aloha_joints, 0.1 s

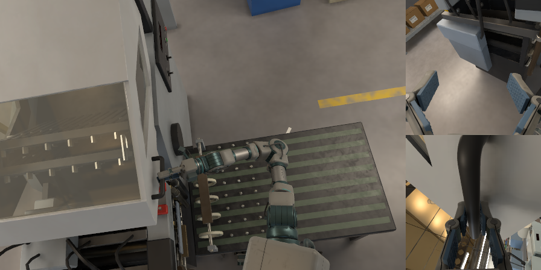R joints 1 64 27 130 -111 11 -73, 490 -344 653, 83 43 36, 27 27 -93, 17. L joints -10 52 31 144 -106 60 -20, 418 286 432, 76 -49 -42, -63 -71 -32, 96. Torso joints 284. Base. Camera 138 11 1919, 15 -38 -91, -99 -7 -13
[-0.178, 0.904, 0.540, 2.515, -1.858, 1.041, -0.353, 1.00, 0.016, 1.110, 0.467, 2.263, -1.935, 0.195, -1.266, 0.18, 0.284, 0.000, 0.000, 0.000]

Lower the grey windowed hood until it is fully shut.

[-0.179, 0.904, 0.540, 2.520, -1.862, 1.043, -0.348, 1.00, -0.182, 1.169, 0.555, 2.249, -1.830, 0.073, -1.372, 0.00, 0.284, 0.000, 0.000, 0.000]
